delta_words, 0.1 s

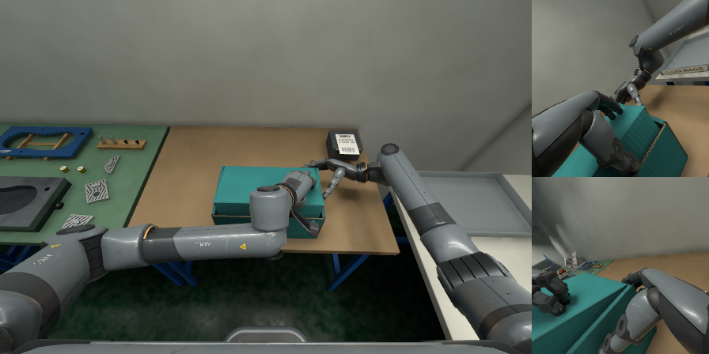R 158 591 442, -80 44 -41, -45 0 89, 96, tips 17 -13 122, 29 106 123, 6 107 125, -18 107 121. L 100 532 339, 16 97 19, -45 25 -86, 78, tips 17 0 124, 28 -95 125, 6 -95 124, -16 -89 121. Base. Head 0 52. Camera 710, 0 79 62, 100 0 0

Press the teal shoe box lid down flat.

R right 0 tipaway 0t500501500i500496501m500500500r500500499 L down 2 away 1 tipnear 1 close 16t500488501i500507501m500505500r500500500 B500500500
